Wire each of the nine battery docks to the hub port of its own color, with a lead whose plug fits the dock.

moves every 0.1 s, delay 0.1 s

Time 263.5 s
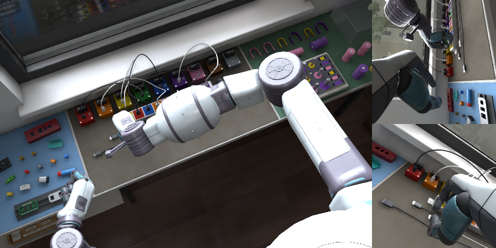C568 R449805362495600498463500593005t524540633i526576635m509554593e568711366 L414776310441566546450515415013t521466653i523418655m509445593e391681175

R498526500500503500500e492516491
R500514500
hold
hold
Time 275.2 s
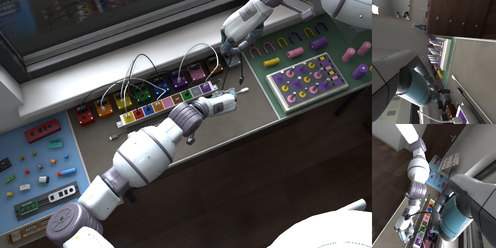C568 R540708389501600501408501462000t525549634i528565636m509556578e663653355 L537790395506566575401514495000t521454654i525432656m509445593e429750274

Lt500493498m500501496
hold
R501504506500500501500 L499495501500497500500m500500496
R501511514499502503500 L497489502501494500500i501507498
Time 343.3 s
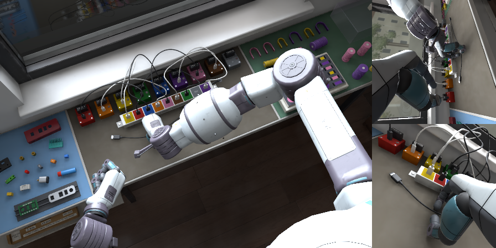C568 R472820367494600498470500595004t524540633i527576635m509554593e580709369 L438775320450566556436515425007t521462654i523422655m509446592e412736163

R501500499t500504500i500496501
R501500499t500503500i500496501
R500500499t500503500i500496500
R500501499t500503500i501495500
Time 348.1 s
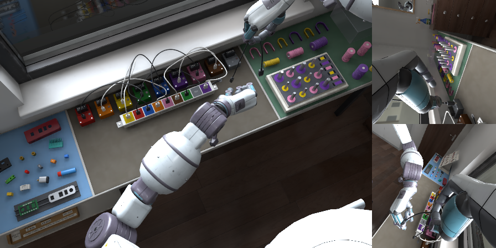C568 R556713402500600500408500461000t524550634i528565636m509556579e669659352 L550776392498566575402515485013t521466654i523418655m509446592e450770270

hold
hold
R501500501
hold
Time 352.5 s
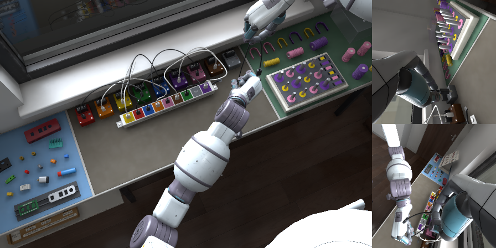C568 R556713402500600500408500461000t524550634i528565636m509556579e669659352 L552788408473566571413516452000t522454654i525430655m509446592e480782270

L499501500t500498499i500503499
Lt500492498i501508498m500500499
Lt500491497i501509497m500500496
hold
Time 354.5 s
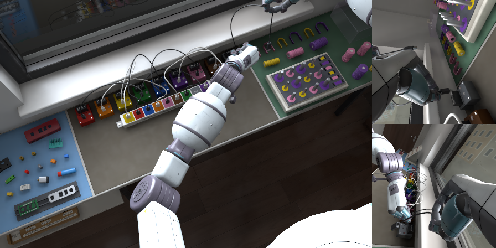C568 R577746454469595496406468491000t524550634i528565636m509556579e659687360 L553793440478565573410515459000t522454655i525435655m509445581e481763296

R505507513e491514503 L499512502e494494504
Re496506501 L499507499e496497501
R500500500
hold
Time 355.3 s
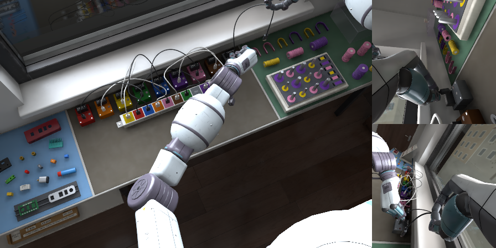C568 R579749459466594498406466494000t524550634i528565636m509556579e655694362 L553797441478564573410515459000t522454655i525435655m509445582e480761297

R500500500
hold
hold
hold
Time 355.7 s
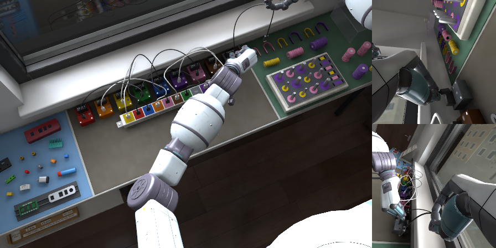C568 R579749459466594498406466494000t524550634i528565636m509556579e655694361 L553797441478564573410515459000t522454655i525435655m509445582e480761297

hold
hold
L500500500499500502500
L501501501498500504500
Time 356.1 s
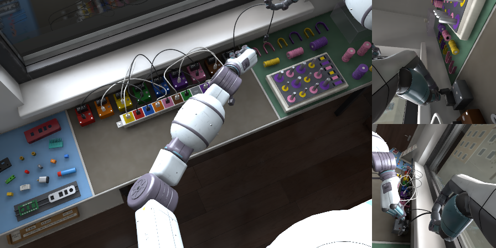C568 R579749459466594498406466494000t524550634i528565636m509556579e655694361 L553797441478564573410515459000t522454655i525435655m509445582e480761297

L501500501498500506500e501492508
L501501501498500506500e498489510
L501500501497500506500
L501500501497500506500e498486512
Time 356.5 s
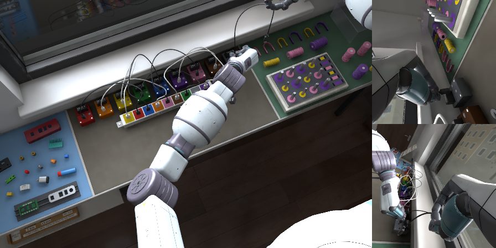C568 R579749459466594498406466494000t524550634i528565636m509556579e655694361 L553797441472564571409506459000t522454655i525435655m509445582e480758300

L502500501497500505500e497485512
L500500501498500504500e497486510
hold
L500500500499500501500
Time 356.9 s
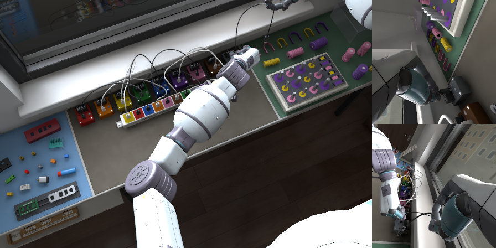C568 R579749459466594498406466494000t524550634i528565636m509556579e655694361 L553797442468564569409498459000t522454655i525435655m509445582e479753305

hold
hold
hold
hold
L500500501499500500500e497495504
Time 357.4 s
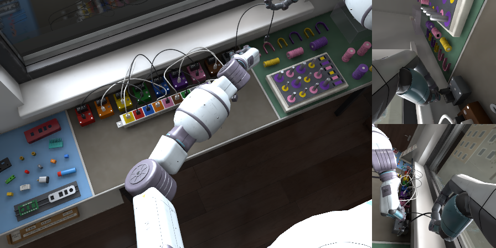C568 R579749459466594498406466494000t524550634i528565636m509556579e655694361 L553797442467565569409498459000t522454655i525435655m509445582e479752305

L500500501497500500500e496489508
R500501500 L500500502496500500500e496486510
L500499502496500500500e497485510
L501501501496500500500e497485510
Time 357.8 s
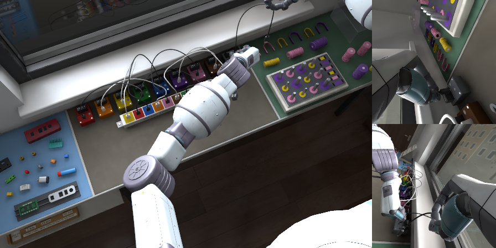C568 R579749459466594498406466494000t524550634i528565636m509556579e655694361 L553797442467567567409496459000t522454655i525435655m509445582e478748308

R500500500 L500500501496500500500e497485509
L500500501496500500500e498485509
R500501500 L500501501497500500500e498486508
R500503500 L500503501498500500500e498489506
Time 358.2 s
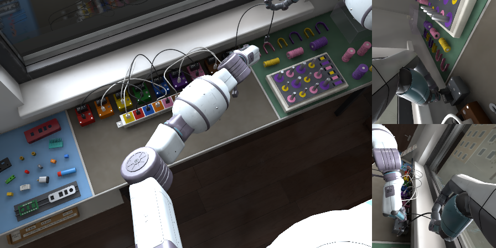C568 R579749459466594498406466494000t524550634i528565636m509556579e655694361 L554798442467570563409494459000t522454655i525435655m509445582e477742312

R500503500 L500505500e498493504
R500503500e498508500 L499505500e498494503
R500503500e498509500 L499505500e498494503
R500504500 L499507500e498494503
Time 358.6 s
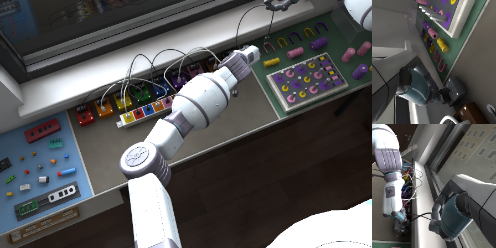C568 R579750459466594498406466494000t524550634i528565636m509556579e655695361 L553800442467571562409493459000t522454655i525435655m509445582e476738314

R500503500 L499509499e498495503
L498509499e497495502
L497510500e498497502
L497512500t501485496i502510497m500500499e499500500
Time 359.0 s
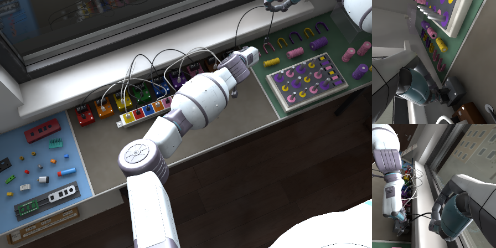C568 R579751459466594498406466494000t524550634i528565636m509556579e654697361 L553801442467571562409493460000t521454655i525435655m509445582e475736315

L497514500
L496514500t504487497i501508497
L495516499
L495516500
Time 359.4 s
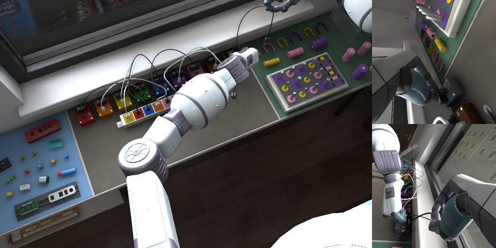C568 R579751459466594498406466494000t524550634i528565636m509556579e654697361 L553802442468571563409494460000t517453654i525434655m509445581e475735315

hold
hold
Lt506487497m500500501
hold
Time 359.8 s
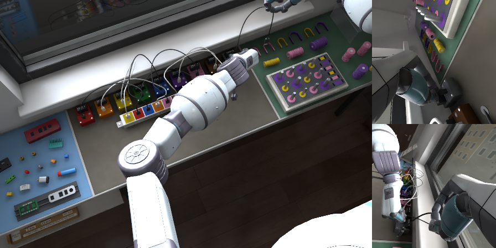C568 R579751459466594498406466494000t524550634i528565636m509556579e654697361 L554803441468571563409494460000t516453654i525436655m509445581e475736315

hold
R499500504
R499500505
hold
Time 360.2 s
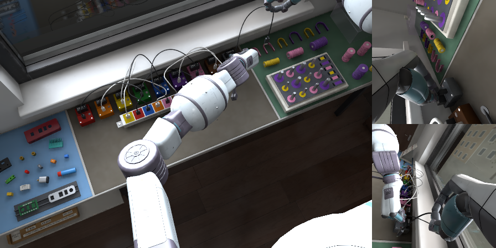C568 R579751459466594498406466494000t524550634i528565636m509556579e654697361 L554803441468571563409494460000t516453654i525436655m509445582e475736315

hold
R499501503
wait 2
L497508502t506490498i501504499m500501502
L500502500t505501499i499493501m500501506
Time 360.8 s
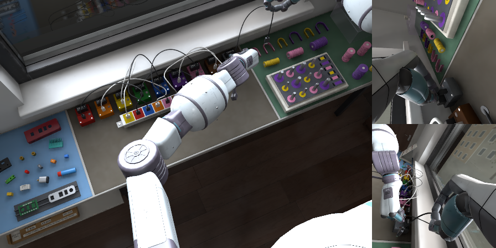C568 R579751459466594498406466494000t524550634i528565636m509556579e653697362 L554803441468571563409494460000t516453654i525436655m509445582e475736315

L501500500t505510499i498484500m500500508
L501500501t505513499i498483501m500499508
L501498501t503512499i498480499m500500506
L501497499t500506500i499492499
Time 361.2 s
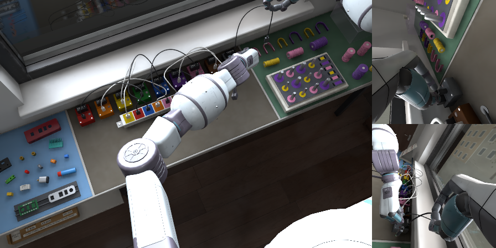C568 R579751460466594498406466494000t524550634i528565636m509556579e654697362 L553803442467572562409493459005t521461654i524425656m509445590e475736315

L503494494t500501500i500499499
L506490488
L509483482501500499500t500499500
L511478476
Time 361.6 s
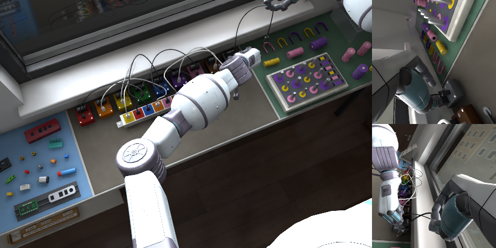C568 R579751460466594498406466494000t524550634i528565636m509556579e654697362 L555799439467571562409493460014t522466653i523417655m509446593e473735315

R496502492500499500500 L513475470502500497500
R490501483500498500500 L515472465504500496500e481509487
R484501472500496500500 L515472462504499495500e482512485
R479501462500495500500 L516471462505499495500e485513485
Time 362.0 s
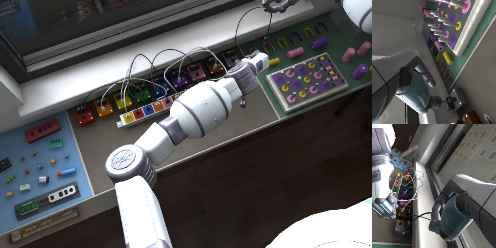C568 R577751457466594497406466493000t524550634i528565636m509556579e656697360 L561788427470570565409499459014t522466653i523418655m509446593e466738311

R475502457499495500500 L514473460505500495500
R474502456499495500500 L510473459504500495500
R474500456500494501500e516499490 L505475458503499495500
R474501455499494501500e514498491 L499478456503499496500
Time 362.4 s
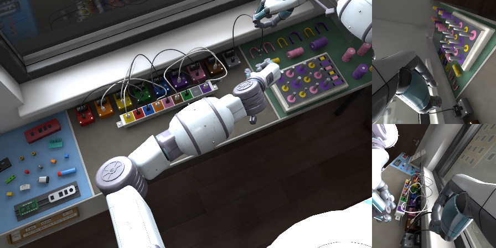C568 R567751440467594495407467486000t524550634i528565636m509556579e665697355 L566775410475568569409508459014t522466653i523418655m509446593e459744304

R474501455499494501500e511499493 L492481455503500497500
R473502455499494500500e508500494 L486484455502500498500
R473500456499494500500e506500495 L480488456
R473501456499494501500e504500497 L476491456
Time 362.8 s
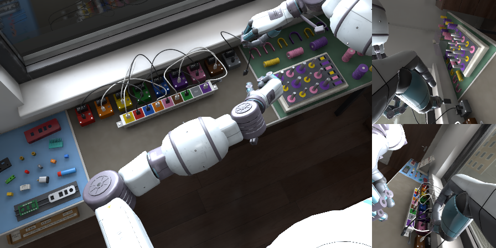C568 R556751420467594492408466478000t524550634i528565636m509556579e670696352 L564766392479566572410515459014t522466653i523418655m509446593e450748295

R475502457499495501500 L474494458500500500500
R476501459499495500500 L474495460
R480500466500495500500 L478496467
R484501474 L484498476
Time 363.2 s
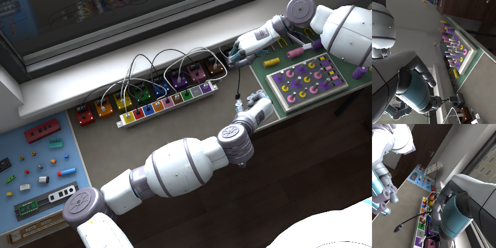C568 R545751402468594490410466471000t524550634i528565636m509556579e672696351 L553762374479565573410516460014t522466653i523418655m509446593e437750283

R491501486499498501500 L491500487
hold
R501501501 L500501500
hold
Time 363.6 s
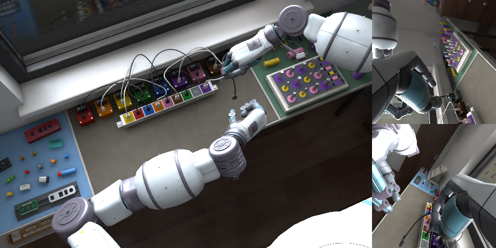C568 R540751394468594488412466468000t524550634i528565636m509556579e672697351 L549761367479565573410516460014t522466653i523418655m509446593e432750278

R500500500
hold
R500500499
R500500498 L499501500
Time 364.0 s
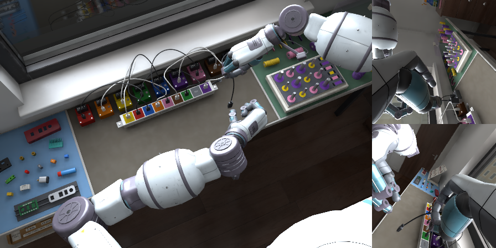C568 R541751394468594488412466468000t524550634i528565636m509556579e672697351 L549761367479566572410515459014t522466653i523418655m509446593e432750278

R500500497
hold
hold
hold
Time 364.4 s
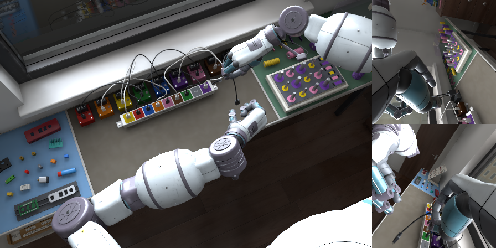C568 R541751394468594488412466468000t524550634i528565636m509556579e672697351 L548761367479566572410515459014t522466653i523418655m509446593e432750278

hold
hold
hold
hold
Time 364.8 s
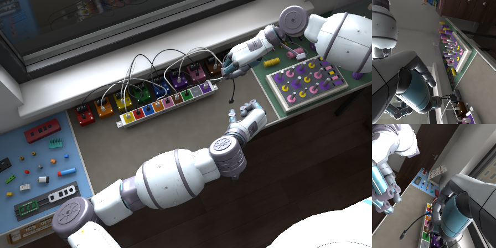C568 R541751394468594488412466468000t524550634i528565636m509556579e672697351 L548761367479566572410515459014t522466653i523418655m509446593e432750278

hold
hold
hold
hold
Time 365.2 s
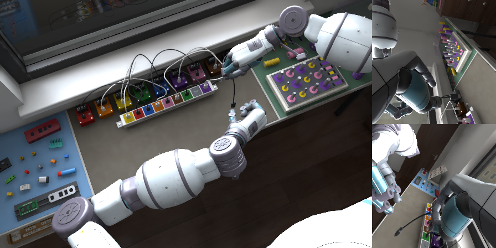C568 R541751393468594488412466468000t524550634i528565636m509556579e672697351 L548761367479566572410515459014t522466653i523418655m509446593e432750278

hold
hold
hold
hold
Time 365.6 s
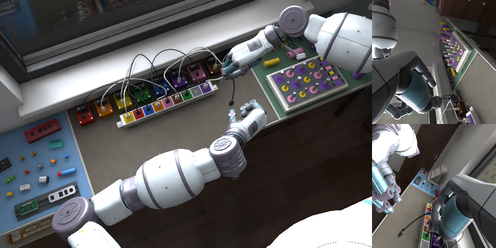C568 R541751394468594488412466468000t524550634i528565636m509556579e672697351 L548761367479566572410515459014t522466653i523418655m509446593e432750278

hold
hold
hold
hold
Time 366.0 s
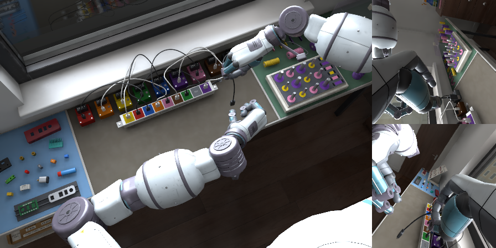C568 R541751394468594488412466468000t524550634i528565636m509556579e672697351 L548761367479566572410515459014t522466653i523418655m509446593e432750278

hold
L500501501
L499506506500501500500
L497512512499502499500
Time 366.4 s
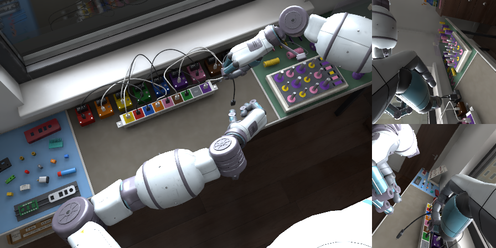C568 R541751393468594488412466468000t524550634i528565636m509556579e672697351 L548761367479566572410515459014t522466653i523418655m509446593e432750278

L496517518499504499500e493493500
L495520521499505499500
L496518518499504499500
L497514513499503499500
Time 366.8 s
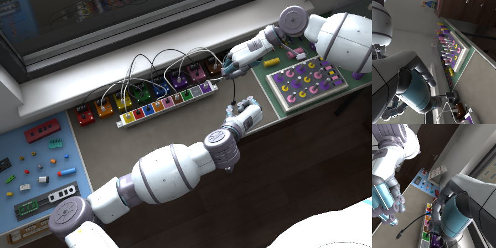C568 R541751393468594488412466468000t524550634i528565636m509556579e672697350 L547768374483567572408516464014t522466653i523418655m509446593e430748278

L499506507500502499500
hold
hold
hold
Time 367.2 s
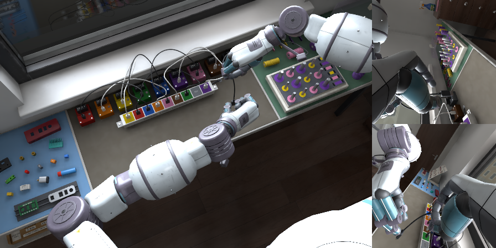C568 R541751394468594488412466468000t524550634i528565636m509556579e672697351 L547772377485567572407516466014t522466653i523418655m509446593e429747278

hold
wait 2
L501500500
hold
hold
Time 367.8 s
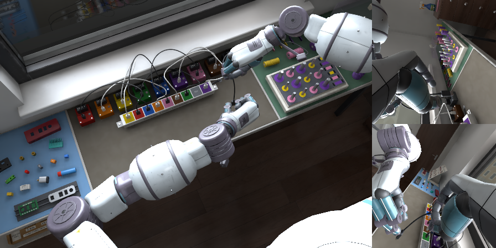C568 R541751393468594488412466468000t524550634i528565636m509556579e672697351 L547772377485567573407516466014t522466653i523418655m509446593e429747278

hold
L499503506500500499500t500496500i500503500
L498506511500500498500t500495500i500504500
L498506512t500495500i501505500
L498504509t500495500i501505500
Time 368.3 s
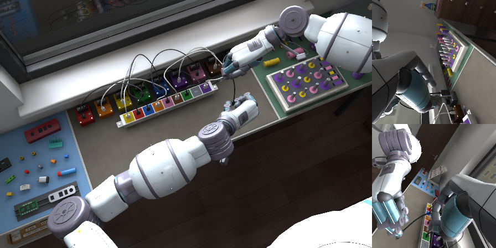C568 R541751393468594488412466468000t524550634i528565636m509556579e672697351 L547773379486567572408517466011t522464653i523419655m509446593e430748278

L499502506t500496500i501505500
R500500500 Lt499496500i500504500
L500501501t499496500i500504500
Lt500495500i500504500
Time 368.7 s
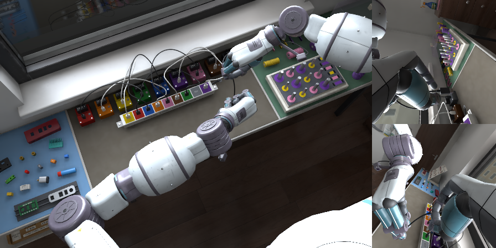C568 R541751394468594488412466468000t524550634i528565636m509556579e672697351 L546774382487568572408518466002t522458653i524426655m509446593e430747279

Lt500495500i500505500
L500500501t500495500i500505500
Lt500495500i501505500
Lt500499500i500503500
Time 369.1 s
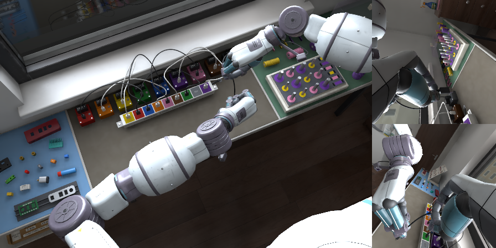C568 R540752394468594488412466468000t524550634i528565636m509556579e672697351 L546775382487568572408518466000t521453654i524430655m509446593e430748279

R499501501 L498501500t500494498i501506498m500500498
R491508506500500501500e491502506 L490504505501499500500t500493498i501507498m500500496
R482515512499499502500 L481508511501498501500
R471521519499499502500 L471512517501497501500m500500496
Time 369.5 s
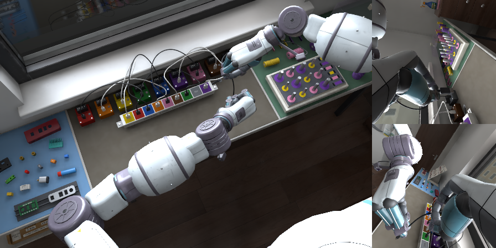C568 R539753394467594488412465468000t524550634i528565636m509556579e671697351 L544775383486567573408518466000t521452654i524432655m509446591e430747278

R463524525499499503500 L463515521501496502500m500500496
R461526528499499504500e455521520 L461517523501496502500
R463527529499499504500e453521518 L463516525501496501500
R469526532499499503500e453521515 L467515528501497501500
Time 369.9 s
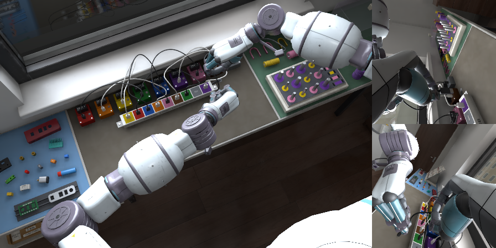C568 R525762404463592485414460467000t524550634i528565636m509556579e655705359 L530781392481566573409516461000t521452654i524432656m509446586e426747274

R474526534499499503500e452521513 L473517530
R480524533500499503500e457518509 L480519529t500493498m500500498
R485522528500500503500e462516506 L485522525i501507498
R492518519500500502500e473515502 L491524515t500492498
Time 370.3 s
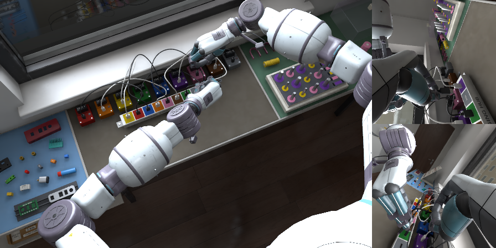C568 R513773418459589482417455466000t524550634i528565636m509556579e634714365 L518789404478565573410516459000t521452654i524432656m509446585e425744276

R497512510500500502500e484513499 L496520507m500500499
R500507503 L500512501i501508498m500499498
Lt500491498
L500499500t500491497
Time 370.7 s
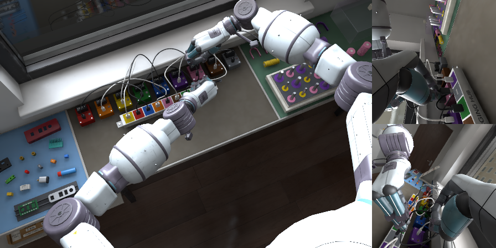C568 R511779423457588481419453466000t524550634i528565636m509556579e626720365 L516797408478565573410516459000t521452654i524432656m509445583e428747276

Lt500490497i501509497m500500499
R500502500 Lm500500499
hold
R501500501 Lm500500499
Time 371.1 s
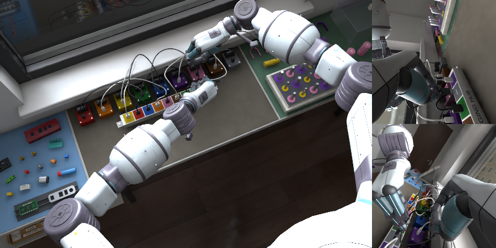C568 R511779423457588481419453466000t524550634i528565636m509556579e626719365 L516797408478565573410516459000t521452654i525433656m509445582e428747276

R501501501
R500501501
hold
hold
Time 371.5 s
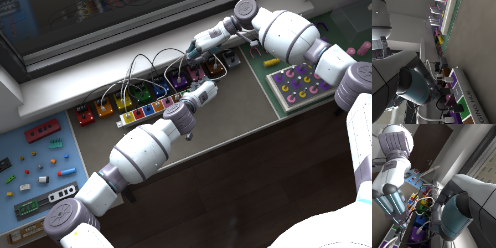C568 R511779423457588481419453466000t524550634i528565636m509556579e626719365 L516797408478565573410516459000t521452654i525432656m509445581e428746276

hold
R501501500 L500501500501500499500
R501502500 L499502499502500499500
R500503500 L498503499502500499500
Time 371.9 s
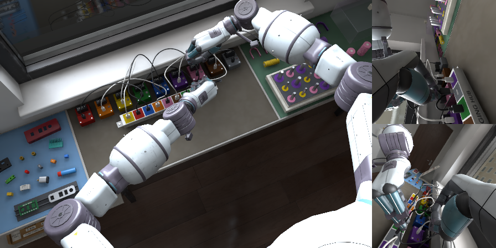C568 R511779424457588482419453466000t524550634i528565636m509556579e626719365 L516797408479565573410517459000t521452654i525432656m509445581e428747276

R499502500 L499503499503500498500
R500502500 L499503500503500498500
R500503500 L499503499503500498500
R500502500 L499502499
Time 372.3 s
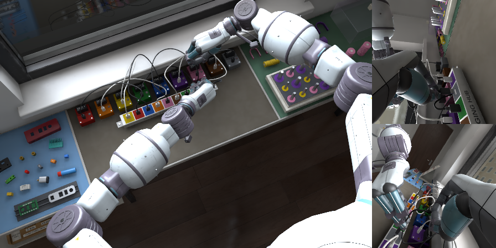C568 R511780423457588481419453466000t524550634i528565636m509556579e625720365 L515798408480562576411520460000t521452654i525432656m509445581e429751273

R500502500 L499503499502499499500
R500504500 L499504500
R500506500 L500506500t501489497i502510497m500500499
R500506500 L499505501
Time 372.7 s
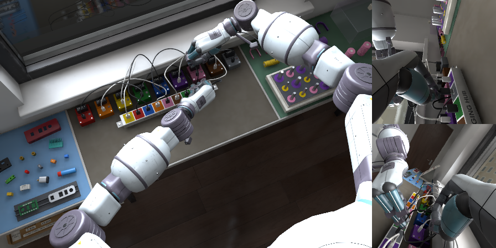C568 R511782423457588481419453466000t524550634i528565636m509556579e625721365 L515800408480561577411523460000t521452654i525432656m509445581e430754270

R500505500 L499507500
R499505500 L498509499
R499503500 L498510499
L498512499
